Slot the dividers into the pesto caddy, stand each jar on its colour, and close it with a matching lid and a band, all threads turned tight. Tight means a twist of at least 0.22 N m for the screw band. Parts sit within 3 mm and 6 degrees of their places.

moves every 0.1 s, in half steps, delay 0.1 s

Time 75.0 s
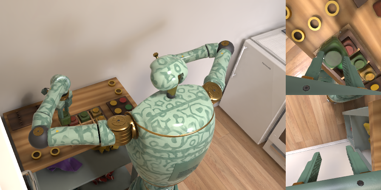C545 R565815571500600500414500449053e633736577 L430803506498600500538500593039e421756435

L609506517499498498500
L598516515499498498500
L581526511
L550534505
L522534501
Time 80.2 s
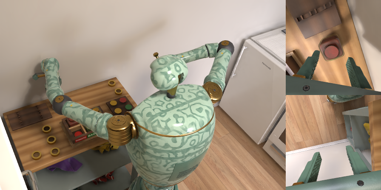C545 R565815571500600500414500449053e633735577 L405820553500600500510500600056e433764486

L503516497
L502530495
L502536495
L502532495
L503522497
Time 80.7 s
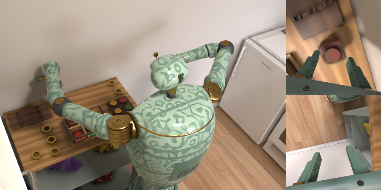C545 R565815571500600500414500449053e633735577 L405826552500600500510500600056e434767486

L502514499
hold
hold
hold
L499500498500500500460
L499500498500500500460
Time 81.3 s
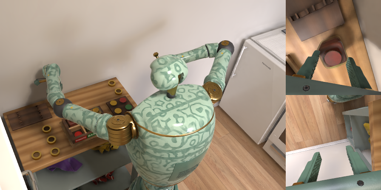C545 R565815571500600500414500449053e633735577 L406829552500600500510500600056e434769486

L502500499500500500460
L502498499500500500490
L502498499500500500490
L500498500500500500490
hold
hold
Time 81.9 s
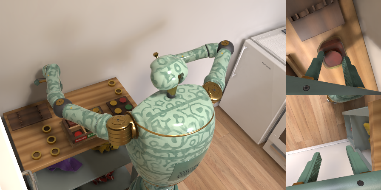C545 R565815571500600500414500449053e633735577 L405829552500600500510500600039e434769486

hold
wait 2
L501474497
L501450497
L503426497e485462489
L509420490e481458482
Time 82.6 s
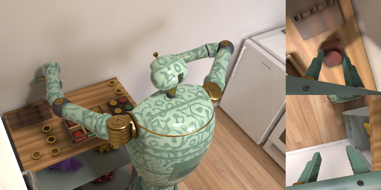C545 R565815571500600500414500449053e633735577 L405824552500600500510500600039e433767485

L525424466
L544434440
L558448417499498498500
L565458407
L571470405498498496500
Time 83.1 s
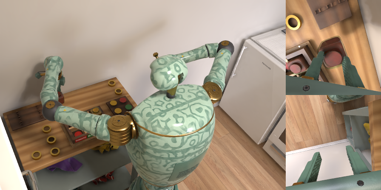C545 R565815571500600500414500449053e633736577 L413807542499600501509499600039e425759470

L572476404
L572480402497498499500
L570484403497498499500
L571494405
L567506411498498496500
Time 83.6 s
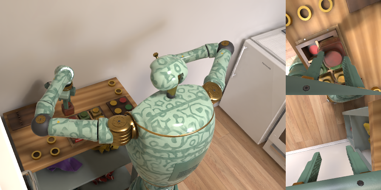C545 R565815571500600500414499449053e633736577 L431801517498600501508499600039e421755447

L553524430
L534540453499498498500
L517550478
L506546493
L501528497
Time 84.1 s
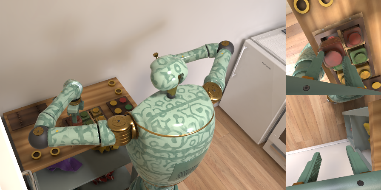C545 R565815571500600500414500449053e633736577 L442808502499600501506499600039e422756433

hold
hold
hold
L502504499
L504512498499500503500
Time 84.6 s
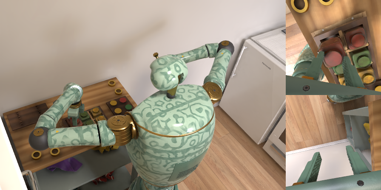C545 R565815571500600500414500449053e633736577 L442812502499600501506500600039e422757433

L505518496
L503520497499500503500
L501518497
L502518499
L502520499
